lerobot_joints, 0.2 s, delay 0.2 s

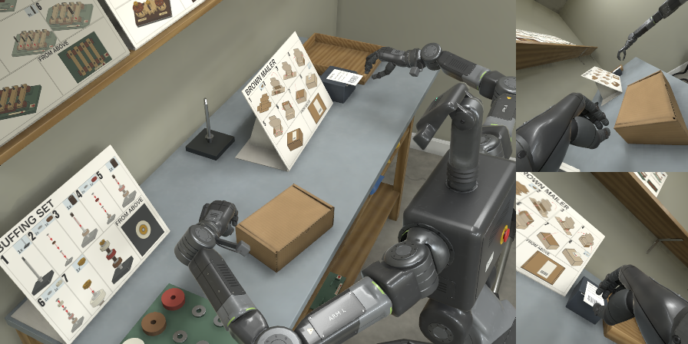R joints 74 88 -67 70 142 -30 -56, 546 -625 135, 57 7 -82, 81 10 57, 15, tips 15 32 124, 21 61 125, 4 62 125, -12 62 122, -27 64 110. L joints 73 68 -57 94 135 -58 -58, 501 243 138, 17 -47 -87, -29 82 -50, 3, tips 15 -38 124, 21 -55 125, 4 -56 125, -12 -56 122, -28 -58 109. Torso joints 224. Base. Camera -193 1035 1177, 47 -61 -64, -82 -58 -4
{"right_j1.pos": 73.5, "right_j2.pos": 88.3, "right_j3.pos": -67.0, "right_j4.pos": 70.4, "right_j5.pos": 141.6, "right_j6.pos": -30.5, "right_j7.pos": -56.3, "right_grip.pos": 15, "right_thumb_x.pos": 14.7, "right_thumb_y.pos": 31.7, "right_thumb_z.pos": 124.1, "right_index_x.pos": 21.1, "right_index_y.pos": 61.3, "right_index_z.pos": 125.1, "right_middle_x.pos": 4.1, "right_middle_y.pos": 61.5, "right_middle_z.pos": 124.9, "right_ring_x.pos": -12.5, "right_ring_y.pos": 62.2, "right_ring_z.pos": 121.7, "right_little_x.pos": -27.0, "right_little_y.pos": 64.3, "right_little_z.pos": 109.5, "left_j1.pos": 72.9, "left_j2.pos": 68.3, "left_j3.pos": -56.8, "left_j4.pos": 94.2, "left_j5.pos": 135.4, "left_j6.pos": -58.5, "left_j7.pos": -58.5, "left_grip.pos": 3, "left_thumb_x.pos": 15.3, "left_thumb_y.pos": -38.0, "left_thumb_z.pos": 124.2, "left_index_x.pos": 20.7, "left_index_y.pos": -55.3, "left_index_z.pos": 125.2, "left_middle_x.pos": 3.9, "left_middle_y.pos": -56.0, "left_middle_z.pos": 125.1, "left_ring_x.pos": -12.2, "left_ring_y.pos": -56.2, "left_ring_z.pos": 121.7, "left_little_x.pos": -28.0, "left_little_y.pos": -58.3, "left_little_z.pos": 109.4, "t1.pos": 223.7, "forward.pos": 0.0, "left.pos": 0.0, "turn_left.pos": 0.0}

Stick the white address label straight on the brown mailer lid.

{"right_j1.pos": 70.4, "right_j2.pos": 82.6, "right_j3.pos": -65.9, "right_j4.pos": 58.6, "right_j5.pos": 157.8, "right_j6.pos": -32.2, "right_j7.pos": -74.1, "right_grip.pos": 15, "right_thumb_x.pos": 14.9, "right_thumb_y.pos": 31.3, "right_thumb_z.pos": 123.9, "right_index_x.pos": 21.1, "right_index_y.pos": 61.5, "right_index_z.pos": 125.2, "right_middle_x.pos": 4.1, "right_middle_y.pos": 60.9, "right_middle_z.pos": 125.0, "right_ring_x.pos": -12.5, "right_ring_y.pos": 62.2, "right_ring_z.pos": 121.7, "right_little_x.pos": -27.1, "right_little_y.pos": 64.2, "right_little_z.pos": 109.5, "left_j1.pos": 72.9, "left_j2.pos": 68.3, "left_j3.pos": -56.8, "left_j4.pos": 94.2, "left_j5.pos": 135.4, "left_j6.pos": -58.5, "left_j7.pos": -58.5, "left_grip.pos": 3, "left_thumb_x.pos": 15.4, "left_thumb_y.pos": -38.1, "left_thumb_z.pos": 124.2, "left_index_x.pos": 20.7, "left_index_y.pos": -55.4, "left_index_z.pos": 125.2, "left_middle_x.pos": 3.9, "left_middle_y.pos": -55.7, "left_middle_z.pos": 125.3, "left_ring_x.pos": -12.2, "left_ring_y.pos": -56.9, "left_ring_z.pos": 121.7, "left_little_x.pos": -27.9, "left_little_y.pos": -58.3, "left_little_z.pos": 109.4, "t1.pos": 223.7, "forward.pos": 0.0, "left.pos": 0.0, "turn_left.pos": 0.0}
